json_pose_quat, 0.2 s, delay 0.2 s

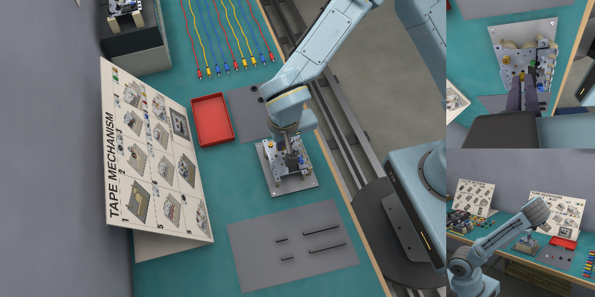R 480 -127 87, 0 1 -100, -99 -13 0, 6. Camera 622 276 791, 0 -52 -85, -97 19 -12
{"arm": {"position": [0.480, -0.127, 0.087], "rotation": [0.002, -0.750, 0.661, 0.002], "gripper": 0.006}}

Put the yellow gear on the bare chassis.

{"arm": {"position": [0.479, -0.124, 0.082], "rotation": [0.002, -0.744, 0.669, 0.003], "gripper": 0.000}}
